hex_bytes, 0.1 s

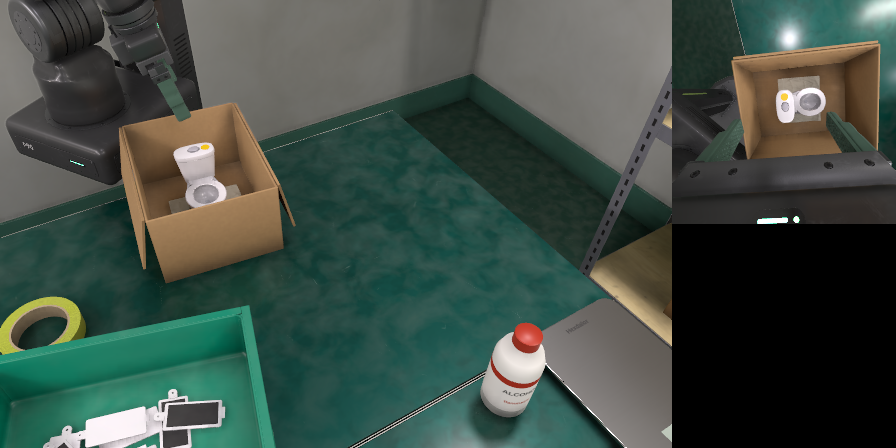R -251 459 766, 22 97 9, 37 0 -93, 105. Camera 1434, 0 70 72, 100 0 0

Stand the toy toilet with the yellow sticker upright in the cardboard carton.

8188037B280080080000A
